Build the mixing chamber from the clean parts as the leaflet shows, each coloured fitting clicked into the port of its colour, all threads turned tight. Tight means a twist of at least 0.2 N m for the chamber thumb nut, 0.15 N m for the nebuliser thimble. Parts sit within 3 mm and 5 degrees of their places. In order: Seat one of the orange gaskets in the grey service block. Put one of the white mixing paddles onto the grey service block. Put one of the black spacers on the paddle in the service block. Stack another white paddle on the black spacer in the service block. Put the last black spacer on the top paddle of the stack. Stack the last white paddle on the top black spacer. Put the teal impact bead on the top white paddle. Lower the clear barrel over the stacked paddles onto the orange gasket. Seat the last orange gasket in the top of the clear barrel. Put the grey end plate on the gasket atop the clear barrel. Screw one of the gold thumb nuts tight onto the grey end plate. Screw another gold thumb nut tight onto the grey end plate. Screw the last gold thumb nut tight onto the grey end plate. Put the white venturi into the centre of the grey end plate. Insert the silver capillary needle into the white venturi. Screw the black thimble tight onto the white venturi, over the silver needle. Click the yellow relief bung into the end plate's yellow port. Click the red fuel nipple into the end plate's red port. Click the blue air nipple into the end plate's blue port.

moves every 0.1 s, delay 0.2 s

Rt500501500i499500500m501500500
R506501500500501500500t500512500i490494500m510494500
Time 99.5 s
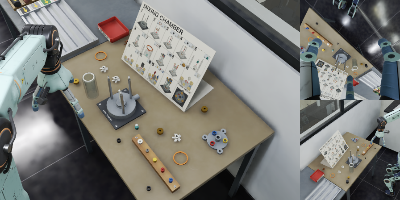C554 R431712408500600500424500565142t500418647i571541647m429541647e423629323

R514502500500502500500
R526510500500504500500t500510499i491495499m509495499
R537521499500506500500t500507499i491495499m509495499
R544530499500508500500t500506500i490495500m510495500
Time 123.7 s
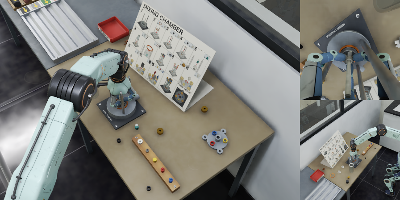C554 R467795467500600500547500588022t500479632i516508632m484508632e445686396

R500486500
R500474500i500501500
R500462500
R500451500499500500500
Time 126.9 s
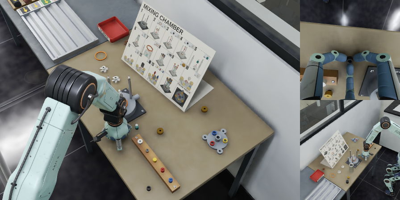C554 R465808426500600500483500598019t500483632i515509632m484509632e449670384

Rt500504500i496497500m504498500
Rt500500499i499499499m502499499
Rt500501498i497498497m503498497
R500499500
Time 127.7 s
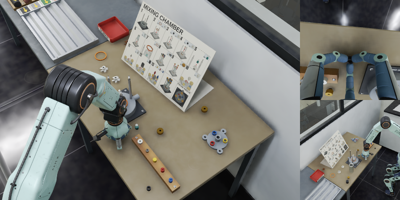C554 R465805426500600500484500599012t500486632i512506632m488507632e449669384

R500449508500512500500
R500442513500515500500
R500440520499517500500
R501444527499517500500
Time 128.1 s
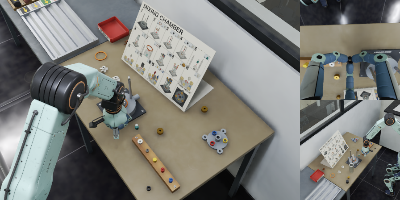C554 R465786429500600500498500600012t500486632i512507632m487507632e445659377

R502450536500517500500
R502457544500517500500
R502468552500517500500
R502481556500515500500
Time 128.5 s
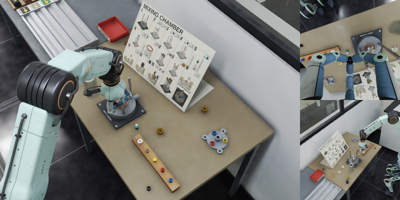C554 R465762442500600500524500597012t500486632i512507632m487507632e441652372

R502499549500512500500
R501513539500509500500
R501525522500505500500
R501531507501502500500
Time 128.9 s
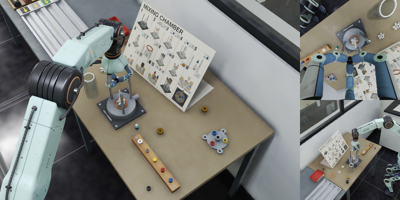C554 R466756463500600499543500590012t500486632i512507632m487507632e441664383

R501530500
R500524500
R500515500
hold
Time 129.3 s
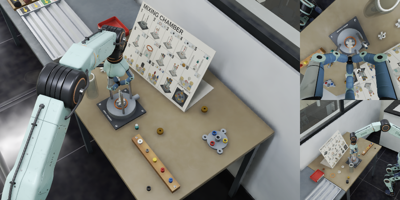C554 R466768467500600500546500589012t500486632i512507632m487507632e442672389

hold
R500500500
R500502500
R500509500
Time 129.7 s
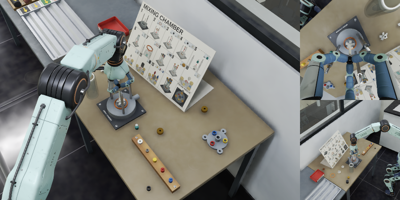C554 R466770467500600500546500589012t500486632i512507632m487507632e442674390

R500516500
R500516500
R500514500
R501518500
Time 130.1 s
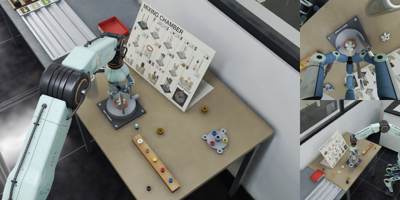C554 R466775467500600500546500589012t500486632i512507632m487507632e443675391

R501524500
R500528500
R500529500
R500523499
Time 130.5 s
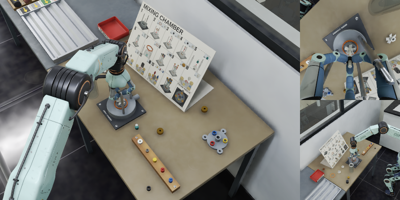C554 R467784467500600500546500589012t500486632i512507632m487507632e444679393

R500512500
R500504500
hold
hold
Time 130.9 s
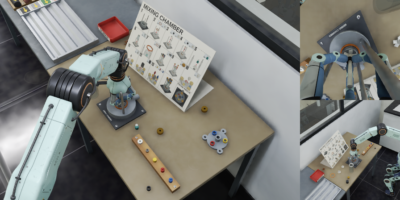C554 R467792467500600500546500589012t500486632i512507632m488507632e444684395

Rt500501500i499499500m501499500
Rt500500501i499500500m501500500
Rt500498500i502501500m498501500
Rt500495500i504502500m496502500
Ri504502500m496502500
Ri503502500
Ri502502500m498501500
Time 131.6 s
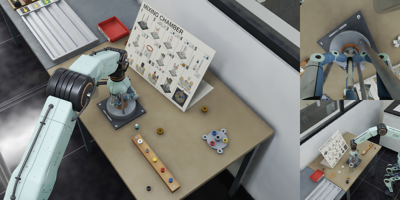C554 R467792467500600500546500589018t500482632i514508632m485508632e444684395

Rt500499500
R500496500i501501501m499501501
R500489500
R500478500
R500466500i501500500
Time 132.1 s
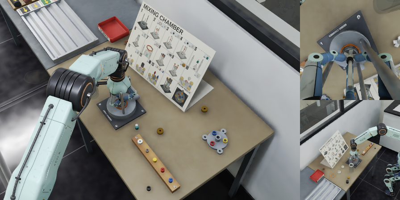C554 R467792467500600500546500589024t500480632i517510632m483509632e444684395

R499457500
R499453500
R500452500t500500501
R501452500
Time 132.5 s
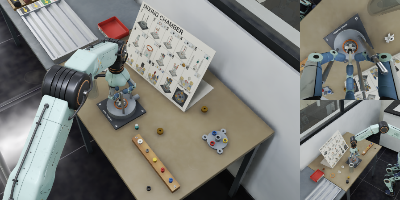C554 R466778467500600500546500589025t500480632i518510633m482510633e443677392

R500458500t500498500i501501500m499501500
R500468501
R500481501
hold
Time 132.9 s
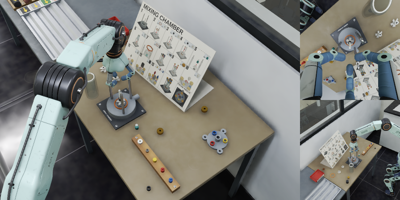C554 R466757467500600501546499589025t500479633i518510633m482510633e441669387

R500499500
hold
hold
B501501499
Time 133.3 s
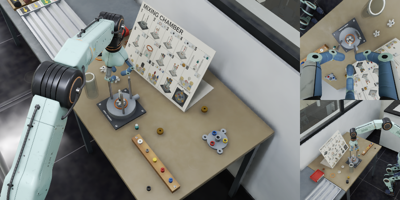C554 R466752467500600500546500589028t500478632i519511633m481511633e441668386

B502504497
B505509495
B508514492
B511519490
B513522487
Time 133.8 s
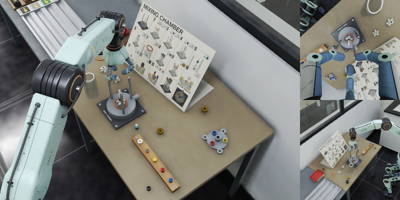C554 R467752469500600500547500588028t500478632i519511633m481511633e441668388

B515526485
B517529482
B519532481
B520534480
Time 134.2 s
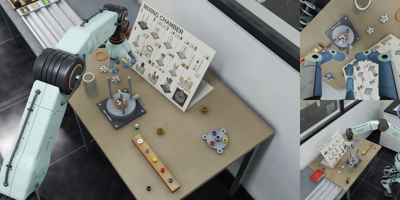C554 R469752478500600500551500586028t500478632i519511633m481511633e440668398

B521536479
B521537478
B521536478
B522536478
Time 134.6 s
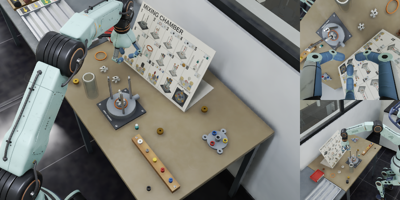C554 R474752492500600500556500583028t500478632i519511633m481511633e439668413

B521535479
B520534480
B519532481
B517530483
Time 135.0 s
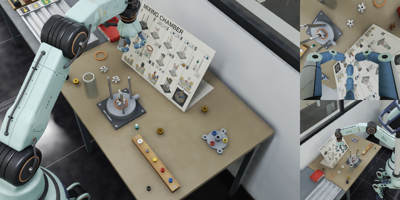C554 R479753505500600500561500579028t500478632i519511633m481511633e440668428

B515526485
B513522487
B510518489
B508514491
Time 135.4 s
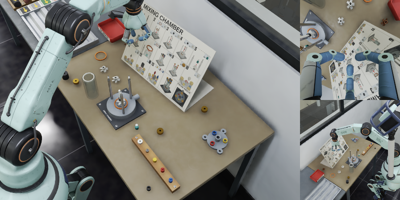C554 R484753516500600500565500576028t500478632i519511633m481511633e440668442

B506510494
hold
hold
hold
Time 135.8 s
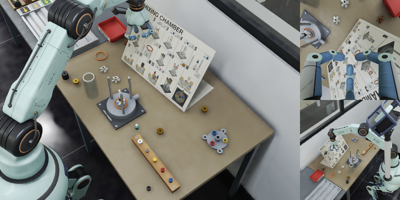C554 R486753520500600500567500574028t500478632i519511633m481511633e441668448

hold
hold
R495500498
R488502494500499500500
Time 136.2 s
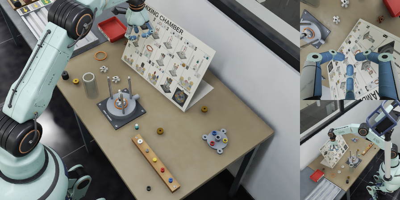C554 R486752520500600500567500574028t500478632i519511633m481511633e441668448

R480515491500497500500
R474531489500495500500
R471542487500494500500
R471547486500494500500
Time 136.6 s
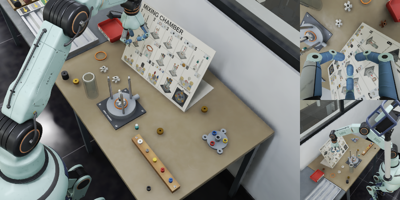C554 R480757517500600500565500576028t500478632i519511633m481511633e439664447

R470551486500494500500
R472551487500494500500
R476549488500494501500
R478548489500494501500
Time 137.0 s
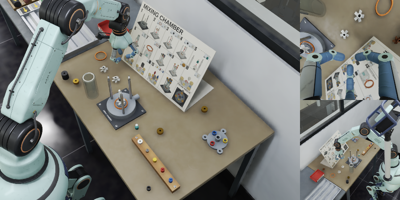C554 R467779511501600500557500582028t500478632i519511633m481511633e436663448

R485538493500496500500
R492528496500498500500
R497514499
hold
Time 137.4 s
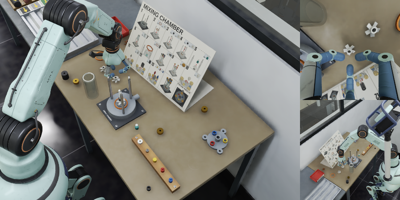C554 R459797507500600500551500586028t500478632i519511633m481511633e437669453

R500500500
hold
R500501500
R500506499
R499512499
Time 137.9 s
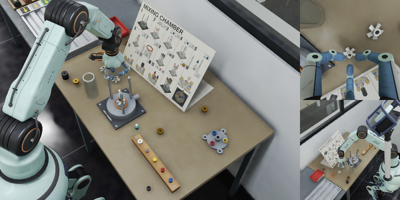C554 R459800507500600500551500586028t500478632i519511633m481511633e437671454

R500514500
R500512500t500505500i496497500m505497500
R500508500
Rt500505500i496497500
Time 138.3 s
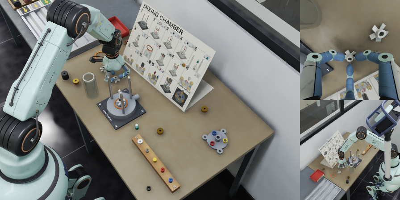C554 R458804507500600500551500586028t500478632i519511633m481511633e438674456

R500501500t500504501i495498500m505497500
Rt500503500i495498500m505497500
Rt500504500i495498500m505497500
Rt500500499i499499499m501499499
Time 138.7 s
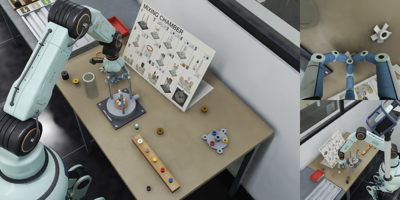C554 R458806507500600500551500586015t500484633i513508633m487507633e438675456

Rt500502498i497498497m504498497
R500500500m504498496
R500498500
R500491500
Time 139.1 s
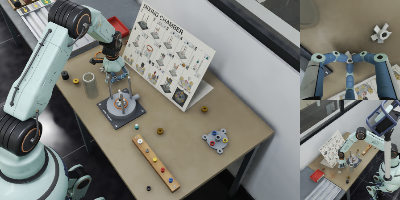C554 R458806507500600500551500586012t500485632i512507632m489506633e438675456

R500483500500499500500m503498498
R500470498
R501458496
R502449492500499500500
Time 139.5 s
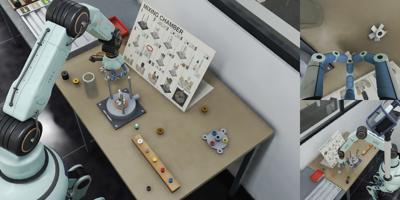C554 R458800507500600500551500586012t500485632i512507632m489506632e437673455

R502442488
R503442480500499500500
R505444474499498500500
R507450465
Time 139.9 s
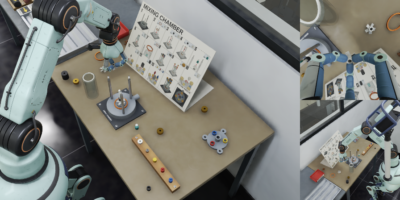C554 R459777503501600501549499587012t500485632i512507632m489506632e433658445

R509458458499499501500
R510468449
R510480446499499500500
R510497452499498500500
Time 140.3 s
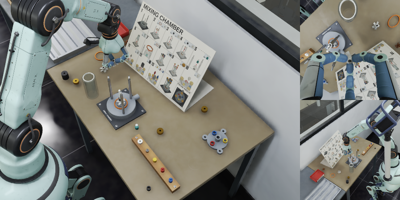C554 R463756486500600501548499588012t500485632i512507632m489506632e428644427

R508512463
R505524480
R501529494
R500529499
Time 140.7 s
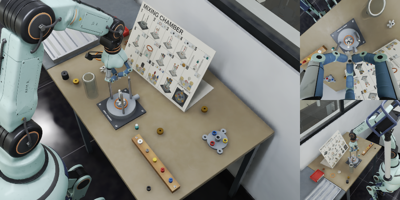C554 R466757467500600501546499589012t500485632i512507632m489506632e425638415

R500525500
R500514500
hold
hold
